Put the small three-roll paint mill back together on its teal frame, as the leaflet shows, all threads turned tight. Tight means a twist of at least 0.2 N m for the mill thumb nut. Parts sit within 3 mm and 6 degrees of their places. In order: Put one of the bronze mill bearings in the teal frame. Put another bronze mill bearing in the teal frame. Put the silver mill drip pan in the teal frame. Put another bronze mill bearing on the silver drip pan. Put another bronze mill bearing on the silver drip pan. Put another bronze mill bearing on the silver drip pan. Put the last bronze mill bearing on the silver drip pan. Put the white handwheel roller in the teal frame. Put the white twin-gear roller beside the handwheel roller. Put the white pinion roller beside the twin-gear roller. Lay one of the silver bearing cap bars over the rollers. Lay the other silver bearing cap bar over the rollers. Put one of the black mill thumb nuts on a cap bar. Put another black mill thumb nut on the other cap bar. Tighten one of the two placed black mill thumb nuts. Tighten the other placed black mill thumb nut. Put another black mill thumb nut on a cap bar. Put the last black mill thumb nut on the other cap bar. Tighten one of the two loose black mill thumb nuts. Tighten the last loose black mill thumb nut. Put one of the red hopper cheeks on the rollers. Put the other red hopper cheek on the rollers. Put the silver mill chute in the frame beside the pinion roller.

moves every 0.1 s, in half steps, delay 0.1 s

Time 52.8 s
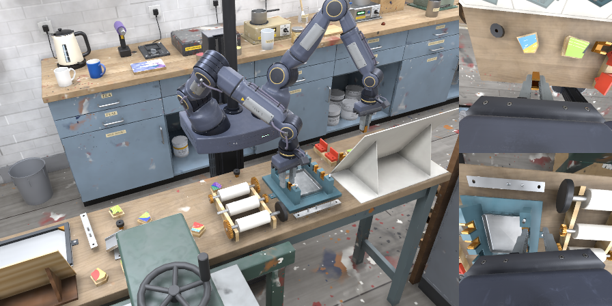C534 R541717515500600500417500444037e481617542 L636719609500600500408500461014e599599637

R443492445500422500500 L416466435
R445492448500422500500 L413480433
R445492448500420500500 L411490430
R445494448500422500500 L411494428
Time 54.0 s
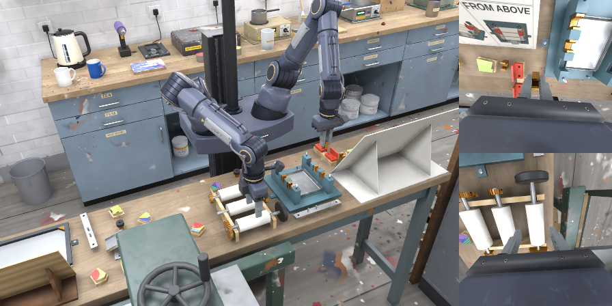C534 R510717484500600501538501408059e455628531 L583711565500600501408501462014e586595620

L433510448
L453516463
L474512482
hold
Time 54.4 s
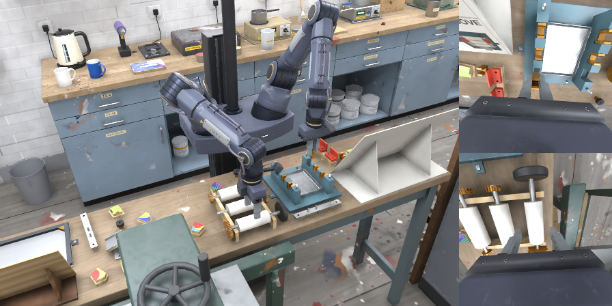C534 R510717484500600501538501408059e454629531 L571713555500600501408501462014e581597608

hold
hold
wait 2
R502498502 L502498502
hold
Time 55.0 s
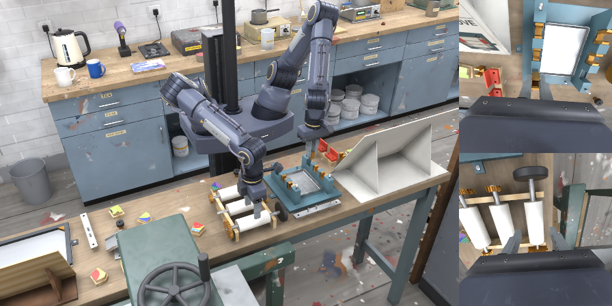C534 R510717484500600501538501407059e454629531 L570713555500600500408500462014e581598607

L502498502
R502500502
hold
R500498502
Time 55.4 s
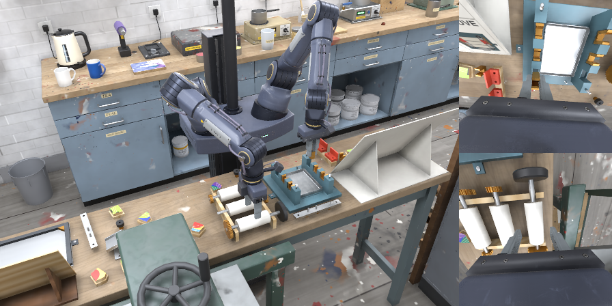C534 R510717484500600501538501407059e455629530 L570713555500600500408500462014e581598607

hold
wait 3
L500508502
L500516502
L500522502
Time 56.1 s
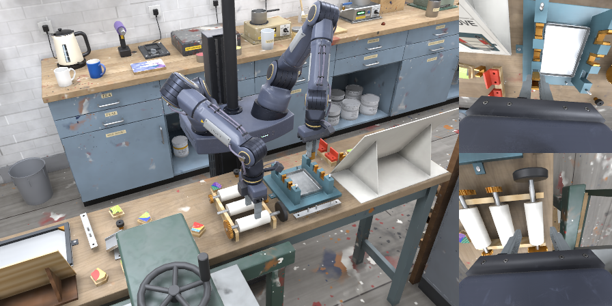C534 R510717484500600501538501407059e455629530 L571715555500600500407500462014e581598607

L500524502
L499526504
L499526504
L500526502
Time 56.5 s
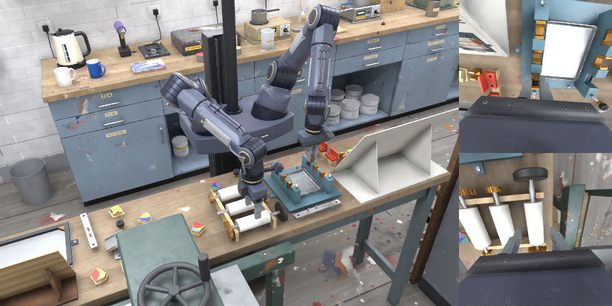C534 R510717484500600501538501407059e455629530 L571720555500600500408500462014e581600603

L500524502
L500518502
L500512502
hold
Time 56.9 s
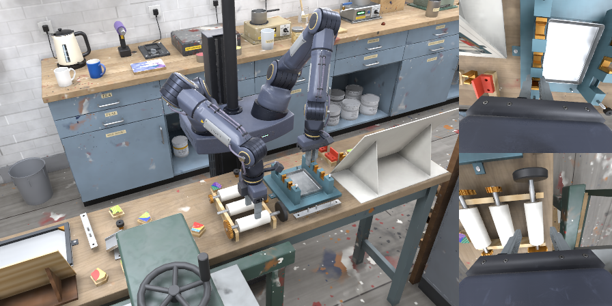C534 R510717484500600501538501407059e455629531 L571725555500600500408500462014e581602599

hold
hold
hold
L500500502500500500510
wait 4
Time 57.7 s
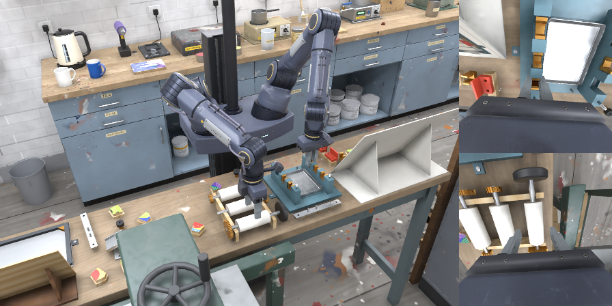C534 R510717484500600501538501407059e455629530 L571725555500600500408500462021e581603599

hold
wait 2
L502472502
L507450507
L535446525498502500500
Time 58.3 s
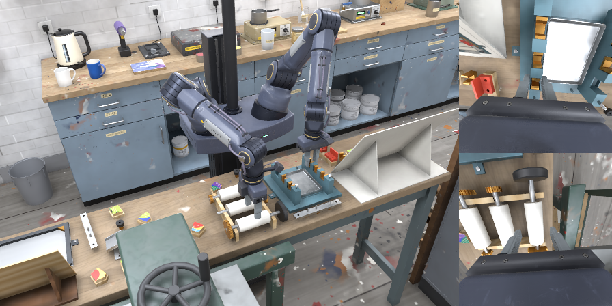C534 R510717484500600501538501407059e455629531 L571724555500600501408500462024e581602600

L564462544500506500500
L585478555500508500500
L590490560500510500500
L588498559500510500500
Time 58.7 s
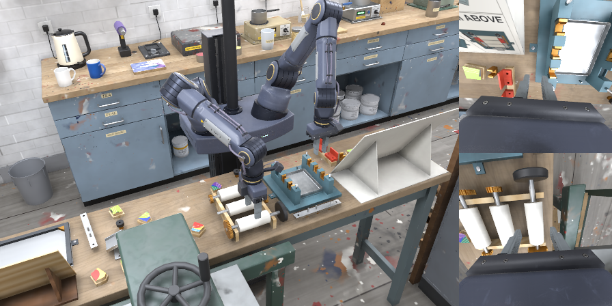C534 R510717484500600501538501407059e455629530 L582715562500600500406500465024e586597613

L586506559500508500500
L583518556500508500500
L579532552500506498500
L555542536500504498500
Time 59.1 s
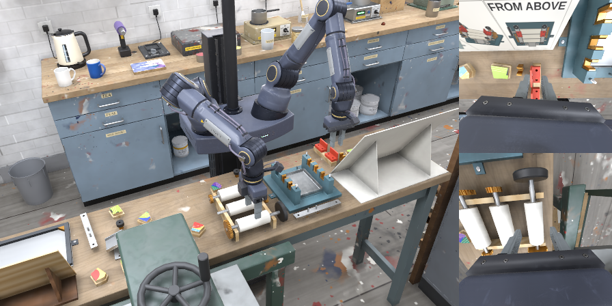C534 R510717484500600501538501407059e455629530 L600717574499600500404499471024e592597623

L527542520
L509528509
hold
hold
